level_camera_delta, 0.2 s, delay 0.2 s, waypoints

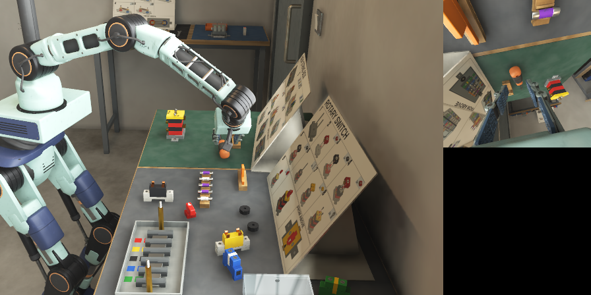R 30 604 1263, -8 70 71, -99 0 -11, 48. Base. Camera 681, 1 45 89, 100 -2 0

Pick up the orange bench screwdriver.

R495538523500500500500 B500501500
